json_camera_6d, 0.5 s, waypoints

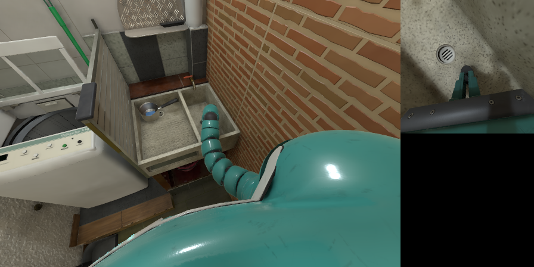R 71 -62 994, 4 32 95, 99 9 -8, 8. Camera 848, 0 -56 -83
{"arm": {"position": [0.071, -0.062, 0.994], "rotation": [0.111, -0.944, 0.311, 0.993, 0.092, -0.075], "gripper": 0.008}}

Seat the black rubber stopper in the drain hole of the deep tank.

{"arm": {"position": [0.030, -0.106, 1.038], "rotation": [-0.190, -0.935, 0.300, 0.981, -0.165, 0.106], "gripper": 0.000}}
